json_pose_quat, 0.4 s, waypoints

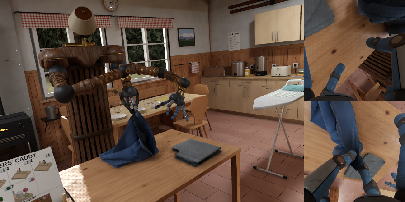R 471 127 1129, -2 10 -99, 25 96 10, 0, tips 0 -7 182, 116 0 177, 0 12 183, -116 0 177. L 500 428 1030, -2 -59 -80, 40 -74 54, 79, tips 0 49 179, 143 0 160, 0 -50 179, -146 0 157. Base. Camera 1796 -564 1481, -82 53 -20, 56 82 -10
{"right": {"position": [0.471, 0.127, 1.129], "rotation": [0.014, -0.125, -0.991, -0.050], "gripper": 0.000, "thumb": [0.000, -0.007, 0.182], "index": [0.116, 0.000, 0.177], "middle": [0.000, 0.012, 0.183], "ring": [-0.116, 0.000, 0.177]}, "left": {"position": [0.500, 0.428, 1.030], "rotation": [0.305, 0.930, 0.191, -0.072], "gripper": 0.079, "thumb": [0.000, 0.049, 0.179], "index": [0.143, 0.000, 0.160], "middle": [0.000, -0.050, 0.179], "ring": [-0.146, 0.000, 0.157]}, "base": [0.000, 0.000, 0.000]}

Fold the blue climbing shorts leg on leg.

{"right": {"position": [0.478, 0.122, 1.170], "rotation": [0.015, -0.104, -0.992, -0.073], "thumb": [0.000, 0.032, 0.153], "middle": [0.000, -0.041, 0.136]}, "left": {"position": [0.500, 0.422, 1.033], "rotation": [0.331, 0.895, 0.267, -0.138], "index": [0.147, 0.000, 0.157], "ring": [-0.146, 0.000, 0.158]}}
